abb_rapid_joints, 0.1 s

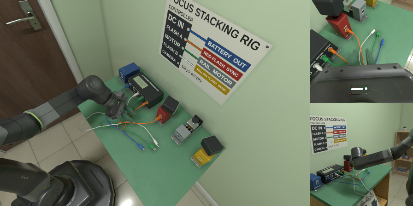R joints -19 12 98 -49 67 95, 514 -54 87, 38 -60 -70, -84 -54 1, 26. Torso joints 135. Base. Camera 303 -316 701, 46 33 -82, 70 -71 10
MoveAbsJ [-18.8,11.5,98.1,-48.6,67.0,94.9], vmax, fine, tool0;
g_MoveTo 25.7;
Set_torso [134.7];
Set_base [0.0,0.0,0.0];

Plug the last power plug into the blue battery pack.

MoveAbsJ [-15.4,11.8,98.2,-48.2,70.7,99.0], vmax, fine, tool0;
Set_base [-0.1,0.0,0.0];
